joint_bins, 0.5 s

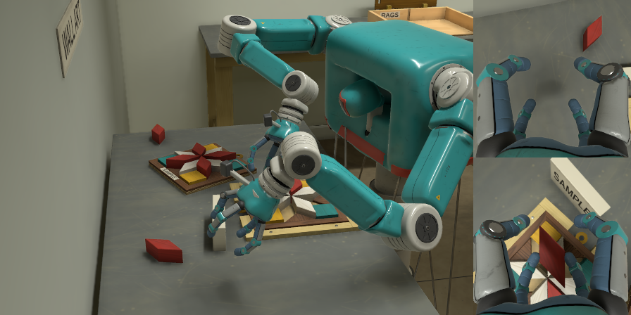R joints 99 21 -86 110 -123 70 42, 408 84 124, 49 29 -82, -13 -90 -41, 65, tips 0 -45 123, 45 0 123, 0 33 123, -33 0 124. L joints 39 29 3 97 -139 94 -52, 597 311 136, 58 -27 -77, 20 -87 46, 75, tips 0 45 123, 44 0 123, 0 -44 123, -44 0 123. Torso joints 435. Base. Camera 929 1269 759, -31 -85 -42, -93 35 -2

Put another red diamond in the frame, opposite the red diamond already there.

121 108 121 121 114 128 136 101 128 128 128 128 128 128 128 128 128 128 128 128 128 128 128 128 128 128 128 154 128 128 128 128 128 128 128 128 128 128 128 128 128 128 128 128
